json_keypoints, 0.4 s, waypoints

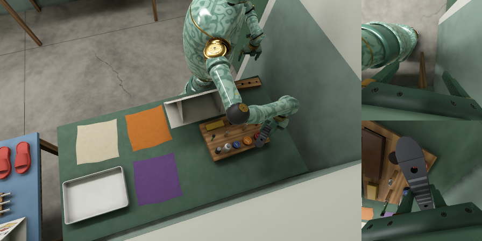R 424 -411 972, -8 -30 -95, 97 -24 0, 41. L 255 153 847, 0 0 -100, 93 36 0, 110. Base. Camera 106 -910 2000, -12 37 -92, 95 31 0
{"right": {"points": [432.8, -375.8, 1086.6, 394.0, -404.1, 972.4, 453.7, -418.8, 972.3]}, "left": {"points": [255.7, 153.4, 966.7, 316.1, 176.7, 846.6, 194.7, 130.2, 846.9]}, "base": [0.0, 0.0, 0.000]}

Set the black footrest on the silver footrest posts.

{"right": {"points": [354.6, -389.9, 1087.4, 321.5, -410.5, 973.4, 337.9, -424.3, 973.1]}, "left": {"points": [255.5, 153.6, 966.7, 315.9, 176.9, 846.6, 194.6, 130.3, 846.8]}, "base": [0.1, -0.1, 0.000]}
